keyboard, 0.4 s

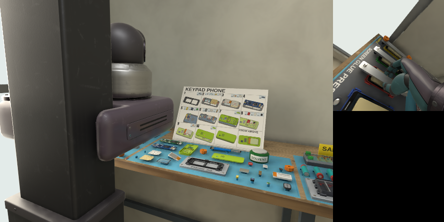R -455 286 1062, 0 100 0, -91 0 42, 19, tips 14 29 124, 24 62 125, 6 62 125, -10 43 56, -22 42 51. Base. Camera 1130, 0 17 99, 100 -2 0

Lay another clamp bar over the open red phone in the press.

> r8 z4 thumb -2 -25 7 index 2 14 4 middle 1 13 4
